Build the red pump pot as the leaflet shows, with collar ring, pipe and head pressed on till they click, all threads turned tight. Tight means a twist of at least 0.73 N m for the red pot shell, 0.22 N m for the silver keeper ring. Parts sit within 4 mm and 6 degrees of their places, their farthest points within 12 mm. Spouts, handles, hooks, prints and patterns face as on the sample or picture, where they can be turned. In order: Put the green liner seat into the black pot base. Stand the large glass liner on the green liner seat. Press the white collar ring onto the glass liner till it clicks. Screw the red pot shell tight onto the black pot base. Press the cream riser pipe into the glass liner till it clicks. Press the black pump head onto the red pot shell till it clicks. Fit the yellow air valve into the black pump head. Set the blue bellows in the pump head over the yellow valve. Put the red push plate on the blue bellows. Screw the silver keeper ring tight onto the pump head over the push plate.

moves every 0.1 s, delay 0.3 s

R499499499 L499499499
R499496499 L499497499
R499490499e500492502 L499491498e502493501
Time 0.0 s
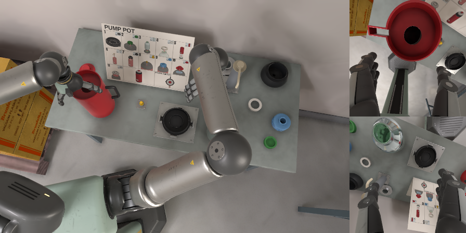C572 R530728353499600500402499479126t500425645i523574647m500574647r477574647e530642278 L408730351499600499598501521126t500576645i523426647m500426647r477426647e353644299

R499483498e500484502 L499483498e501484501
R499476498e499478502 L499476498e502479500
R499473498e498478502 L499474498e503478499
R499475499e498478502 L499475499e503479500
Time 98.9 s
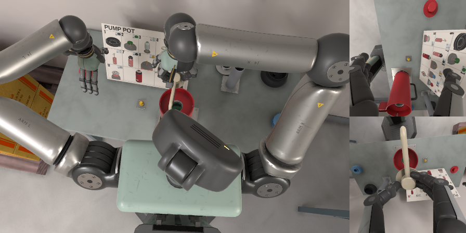C572 R502682345497600500402497519030t500475645i523514644m500522646r477578645e576606316 L427722370500600500527500596126t500587637i523414639m500414639r477414639e380636314

R501544499e500516520
R501548499e498519523
R501547499e496520523
R501543499
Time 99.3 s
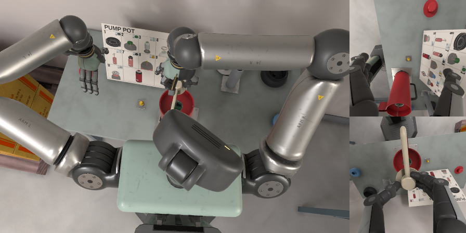C572 R503695344497600500402497521030t500475645i523514644m500522646r477578645e579611322 L427722370500600500527500596126t500587637i523414639m500414639r477414639e380636314

R501535499
R502527499
R502518499501501500500
R501511498
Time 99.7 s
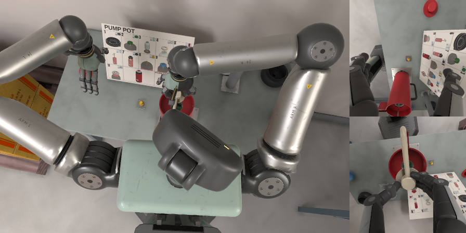C572 R503715345497600500402497521030t500475645i523514644m500522646r477578645e577620332 L427722370500600500527500596126t500587637i523414639m500414639r477414639e380636314

R501505498
R501501499
hold
hold
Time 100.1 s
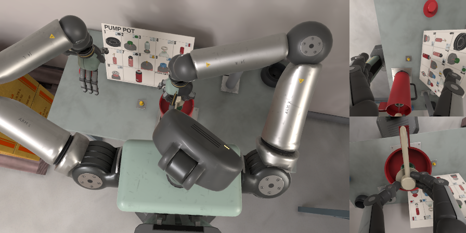C572 R503725344497600501402497522030t500475645i523514644m500522646r477578645e576624336 L427722370500600500527500596126t500587637i523414639m500414639r477414639e380636314

R500503498
R500508497
R500516498
R501521499e494509508
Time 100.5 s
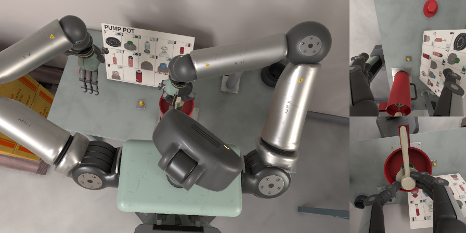C572 R503725345497600501402497522030t500475645i523514644m500522646r477578645e576624337 L427722370500600500527500596126t500587637i523414639m500414639r477414639e380636314

R501521499
R501517499
R501513499
R501509499
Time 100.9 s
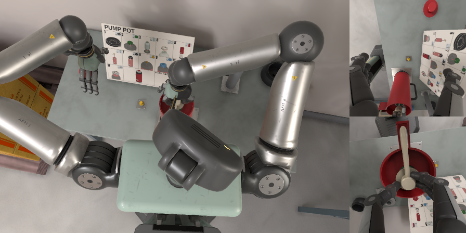C572 R503733344498600501402497522030t500475645i523514644m500522646r477578645e574627339 L427722370500600500527500596126t500587637i523414639m500414639r477414639e380636314

R501508498
R501508499
R501508499
R501508499
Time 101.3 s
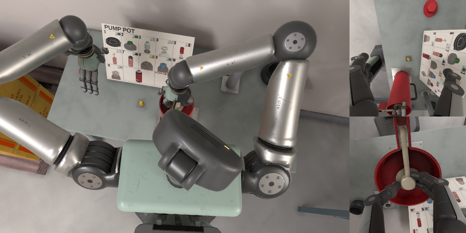C572 R503738344497600500402497522030t500475645i523514644m500522646r477578645e572631342 L427722370500600500527500596126t500587637i523414639m500414639r477414639e380636314

R501510499
R501512499
hold
hold
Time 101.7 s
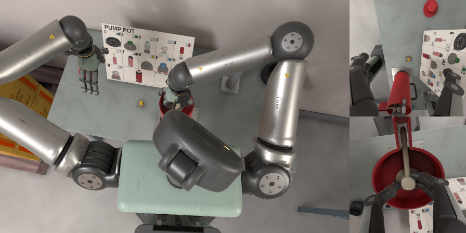C572 R503741344497600501402497522030t500475644i523514644m500522646r477578645e571632343 L427722370500600500527500596126t500587637i523414639m500414639r477414639e380636314

hold
hold
R501509499
R501506499
R501502499
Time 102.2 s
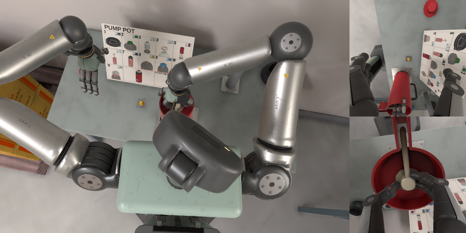C572 R503741344498600500402498522030t500475644i523513643m500522645r477578645e571633343 L427722370500600500527500596126t500587637i523414639m500414639r477414639e381636315

R501498499
R501496499
R501494499t500531486i500486494m500476492r500499501
Ri500485494m500475491
R500495498t500533484i500484493m500474490
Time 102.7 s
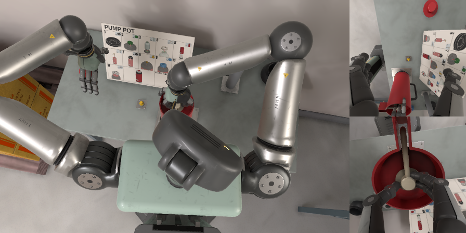C572 R503741344498600500402498522030t500475644i523513644m500522645r477578645e571633343 L427722370500600500527500596126t500587637i523414639m500414639r477414639e381636315

Rr500499500
hold
Rt500526490i500487495m500480493
R501500499t500509497i500496498m500493498r500501500
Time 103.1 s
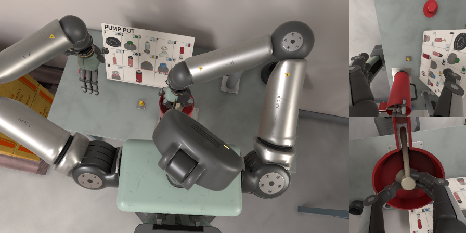C572 R503740344498600501402497522030t500475644i523514644m500522646r477578645e571632343 L427722370500600500527500596126t500587637i523414639m500414639r477414639e380636314

R501502499t500499500i500501500m500501500r500500501e500499500
Rr500501500
Rt500499500i500501500m500501500
Rt500499500i500501500m500501500
Rt500497500i500503500m500503500
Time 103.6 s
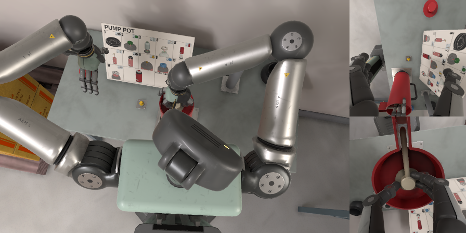C572 R503740344497600501402497522031t500474644i523514644m500523646r477579645e571632343 L427722370500600500527500596126t500587637i523414639m500414639r477414639e380636314

Rt500496500i500505500m500504500
Rt500498500m500503500r500499500
Rm500501500
Ri500506501m500501500r500511494
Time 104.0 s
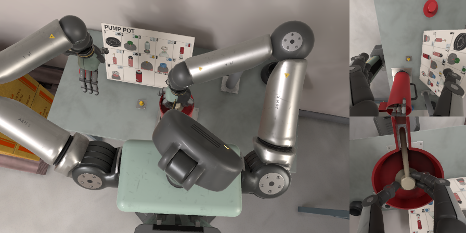C572 R503740344497600501402497522034t500473644i523516644m500525646r477579645e571632343 L427722370500600500527500596126t500587637i523414639m500414639r477414639e380636314

Rt500499500i500507502r500514492
Ri500507502m500501500r500514492
R501496498i500505501r500513491
R501492498r500511492
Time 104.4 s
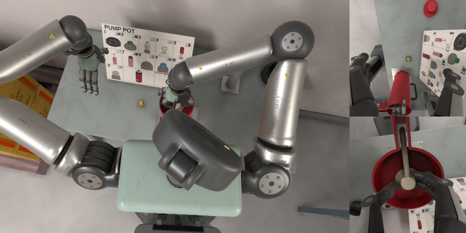C572 R503740344497600501402497522039t500471644i523522645m500528646r477583643e571632343 L427722370500600500527500596126t500587637i523414639m500414639r477414639e380636314

R501486499r500509493
R501481499m500501500
R501478499
R501479498
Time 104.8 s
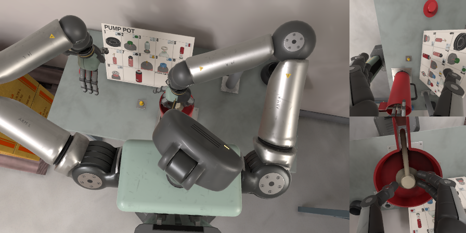C572 R503738344497600501402497522041t500470644i523528646m500528646r477599632e572631342 L427722370500600500527500596126t500587637i523414639m500414639r477414639e380636314

R501483499
R501489499
Rt500499501
hold
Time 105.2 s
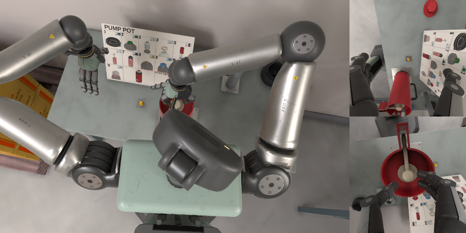C572 R503729344497600501402497522041t500470644i523528646m500529646r477602629e574627339 L427722370500600500527500596126t500587637i523414639m500414639r477414639e380636314

hold
R501499499t500496501i500505501m500504501
Rt500478502i500523503m500523503
Rt500452495i500543498m500543498r500500499
Rt500439483i500555489m500555489
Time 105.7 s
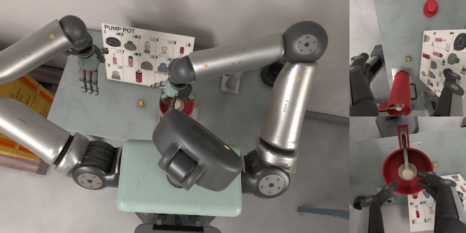C572 R503728344497600501402497522042t500469645i523528646m500529646r477603629e575626338 L427722370500600500527500596126t500587637i523414639m500414639r477414639e380636314

Rt500447478i500551481m500551481
Ri500534483m500533483
Rt500483488i500518488m500517488
Rt500493495
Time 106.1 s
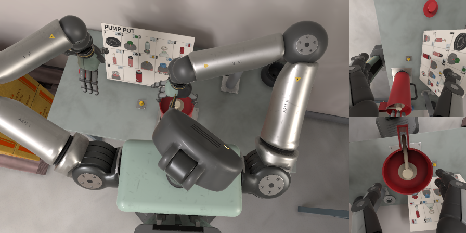C572 R503728344497600501402497522126t500422641i523577643m500577644r477602629e575626338 L427722370500600500527500596126t500587637i523414639m500414639r477414639e380636314

Rt500493494
hold
R503500500t500502502i500496503m500496502r500496503
R508500502t500507506i500492505m500492504r500492505
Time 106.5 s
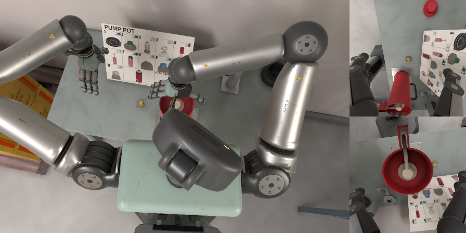C572 R503728344497600501402497522126t500401628i523602629m500600630r477602629e575626338 L427722370500600500527500596126t500587637i523414639m500414639r477414639e380636314

R515500505t500511509i500489507m500490507r500489507
R523501508t500508507i500488508m500495504r500488508e519500496
R532502512i500495503m500495504r500495503e526501494
R540502516t500505504i500497502r500497502e533504492
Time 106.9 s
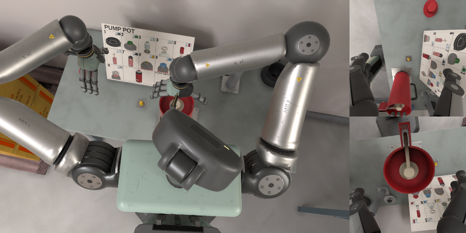C572 R505728345497600501402497522126t500402629i523597632m500593634r477597632e576626338 L427722370500600500527500596126t500587637i523414639m500414639r477414639e380636314

R546502518t500502501i500497501m500497501r500497501e536506490
R550503520t500503502m500498501e537506488
R551503521i500498501r500498501
R550504521500500499500
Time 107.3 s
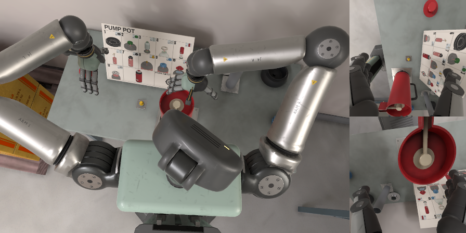C572 R519729352497600501402497522126t500409635i523589637m500588638r477589637e587627335 L427722370500600500527500596126t500587637i523414639m500414639r477414639e380636314

R550505520
R550506520e525509488
R550507521500500499500e522508489
R549508521
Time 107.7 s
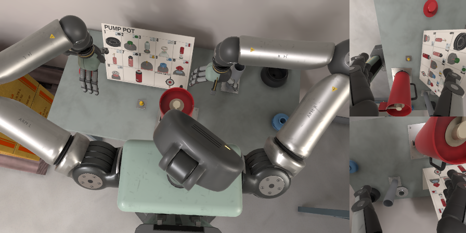C572 R541731362497600501402497522126t500411637i523587638m500587639r477587638e604630329 L427722370500600500527500596126t500587637i523414639m500414639r477414639e380636314

R548510521500500499500e521520495
R548511521e519521497
R547513521e514516497
R547514521e509512499
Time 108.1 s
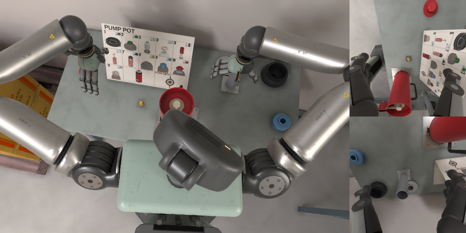C572 R562734372498600500402498521126t500411637i523587638m500587639r477587638e615634324 L427722370500600500527500596126t500587637i523414639m500414639r477414639e380636314

R546517521500500499500e509517502
R545518521e508521505
R544522520e505521507
R542524521e503523509
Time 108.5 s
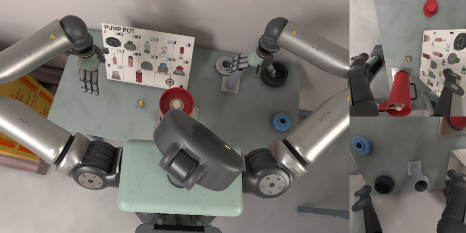C572 R581740380498600500402498522126t500411637i523587638m500587639r477587638e622642322 L427722370500600500527500596126t500587637i523414639m500414639r477414639e380636314

R540527521e501526512
R539529520500500498500e498528514
R538531519e495529516
R535533519e493530516
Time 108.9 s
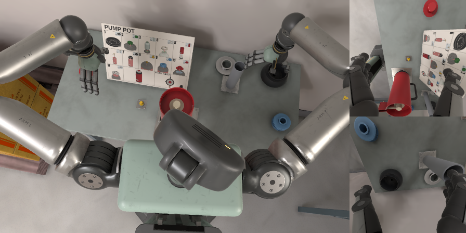C572 R602751392498600500402498522126t500411637i523587638m500587639r477587638e625651324 L427722370500600500527500596126t500587637i523414639m500414639r477414639e380636314

R534533519e490530517
R533533518e485533520
R528530515e484530519
R521527511e483529517
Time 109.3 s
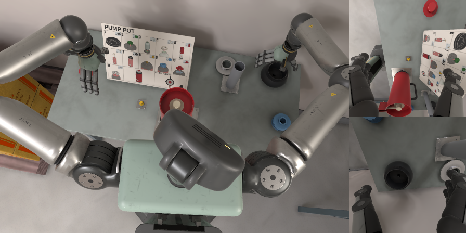C572 R618765401499600499402500522126t500411637i523587638m500587639r477587638e624664331 L427722370500600500527500596126t500587637i523414639m500414639r477414639e380636314

R513520507e486526513
R506514503
R502507500
R500502499
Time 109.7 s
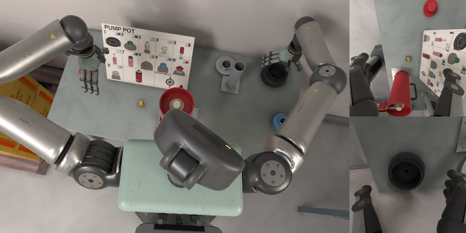C572 R629778407499600499402500522126t500411637i523587638m500587639r477587638e618677338 L427722370500600500527500596126t500587637i523414639m500414639r477414639e380636314

hold
hold
hold
hold
hold
